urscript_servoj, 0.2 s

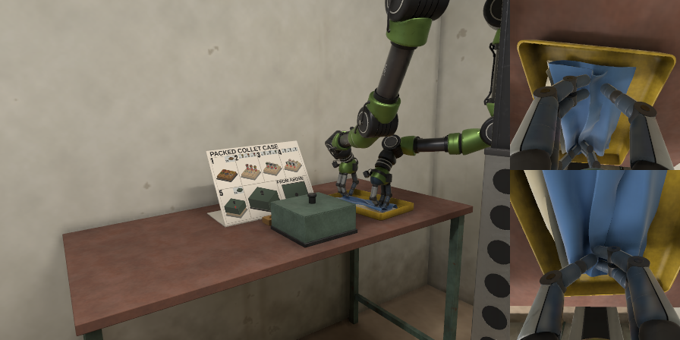R joints -24 -7 92 39 -72 103, 382 -16 27, 1 1 -100, 5 -100 -1, 0, tips 0 -6 142, 12 7 145, -12 7 145. L joints -21 24 54 39 -67 100, 567 -32 40, 0 2 -100, 2 -100 -2, 15, tips 0 17 145, 12 -15 146, -12 -15 147. Torso joints 804. Base. Camera -560 1106 474, 84 -50 -20, -52 -85 -4
servoj([-0.4147, -0.1193, 1.6005, 0.6866, -1.2630, 1.7890]) # right
rq_move(255) # right
set_thumb([0.000, -0.006, 0.142]) # right
set_index([0.012, 0.007, 0.145]) # right
set_middle([-0.012, 0.007, 0.145]) # right
servoj([-0.3698, 0.4270, 0.9447, 0.6776, -1.1686, 1.7502]) # left
rq_move(225) # left
set_thumb([0.000, 0.017, 0.145]) # left
set_index([0.012, -0.015, 0.146]) # left
set_middle([-0.012, -0.015, 0.147]) # left
set_torso([0.804])
set_base([0.000, 0.000, 0.0000])

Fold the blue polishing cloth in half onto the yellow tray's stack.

set_thumb([0.000, 0.002, 0.139]) # right
set_index([0.012, 0.000, 0.142]) # right
set_middle([-0.012, 0.000, 0.142]) # right
servoj([-0.3676, 0.4232, 0.9598, 0.6894, -1.1766, 1.7503]) # left
rq_move(197) # left
set_thumb([0.000, 0.024, 0.146]) # left
set_index([0.012, -0.022, 0.147]) # left
set_middle([-0.012, -0.022, 0.147]) # left
set_base([0.000, 0.000, 0.0004])
